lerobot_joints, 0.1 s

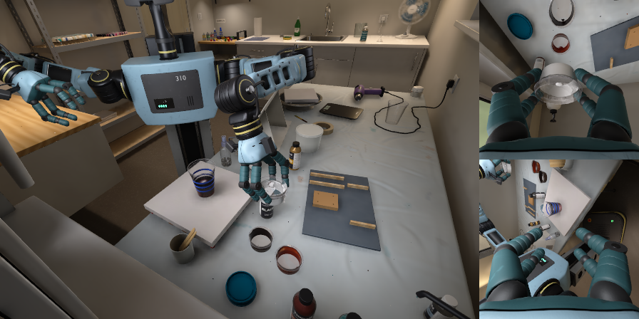R joints 64 115 -37 128 -25 81 -57, 297 -259 375, 12 69 -71, -12 -70 -70, 48, tips 18 -32 131, 19 32 131, -19 32 131, -19 -32 131. L joints 108 40 -101 90 79 -89 -3, 582 239 245, 32 26 -91, -62 78 0, 45, tips 19 30 131, 19 -32 131, -19 -33 131, -19 32 131. Torso joints 637. Base. Camera 961 136 602, -82 8 -57, 14 99 -6
{"right_j1.pos": 64.1, "right_j2.pos": 115.2, "right_j3.pos": -37.2, "right_j4.pos": 127.5, "right_j5.pos": -25.2, "right_j6.pos": 80.9, "right_j7.pos": -57.2, "right_grip.pos": 43, "right_thumb_x.pos": 18.5, "right_thumb_y.pos": -31.8, "right_thumb_z.pos": 131.3, "right_index_x.pos": 18.6, "right_index_y.pos": 32.2, "right_index_z.pos": 130.9, "right_middle_x.pos": -18.6, "right_middle_y.pos": 32.5, "right_middle_z.pos": 131.1, "right_ring_x.pos": -18.6, "right_ring_y.pos": -32.0, "right_ring_z.pos": 131.1, "left_j1.pos": 107.7, "left_j2.pos": 40.4, "left_j3.pos": -101.2, "left_j4.pos": 90.2, "left_j5.pos": 79.1, "left_j6.pos": -89.1, "left_j7.pos": -2.9, "left_grip.pos": 41, "left_thumb_x.pos": 18.9, "left_thumb_y.pos": 29.5, "left_thumb_z.pos": 131.1, "left_index_x.pos": 18.6, "left_index_y.pos": -31.9, "left_index_z.pos": 131.1, "left_middle_x.pos": -18.6, "left_middle_y.pos": -33.1, "left_middle_z.pos": 131.0, "left_ring_x.pos": -18.6, "left_ring_y.pos": 31.6, "left_ring_z.pos": 131.0, "t1.pos": 636.6, "forward.pos": 0.0, "left.pos": 0.0, "turn_left.pos": 0.0}

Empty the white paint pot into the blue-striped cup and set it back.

{"right_j1.pos": 64.1, "right_j2.pos": 115.2, "right_j3.pos": -37.2, "right_j4.pos": 127.5, "right_j5.pos": -25.2, "right_j6.pos": 80.9, "right_j7.pos": -57.1, "right_grip.pos": 43, "right_thumb_x.pos": 18.5, "right_thumb_y.pos": -31.7, "right_thumb_z.pos": 131.3, "right_index_x.pos": 18.6, "right_index_y.pos": 32.3, "right_index_z.pos": 130.8, "right_middle_x.pos": -18.6, "right_middle_y.pos": 32.5, "right_middle_z.pos": 131.1, "right_ring_x.pos": -18.6, "right_ring_y.pos": -32.6, "right_ring_z.pos": 130.9, "left_j1.pos": 104.0, "left_j2.pos": 41.6, "left_j3.pos": -102.2, "left_j4.pos": 80.2, "left_j5.pos": 76.7, "left_j6.pos": -82.9, "left_j7.pos": -13.4, "left_grip.pos": 27, "left_thumb_x.pos": 18.8, "left_thumb_y.pos": 23.5, "left_thumb_z.pos": 130.4, "left_index_x.pos": 18.6, "left_index_y.pos": -21.3, "left_index_z.pos": 129.2, "left_middle_x.pos": -18.6, "left_middle_y.pos": -22.6, "left_middle_z.pos": 129.8, "left_ring_x.pos": -18.6, "left_ring_y.pos": 21.5, "left_ring_z.pos": 129.7, "t1.pos": 636.4, "forward.pos": 0.0, "left.pos": 0.0, "turn_left.pos": 0.0}
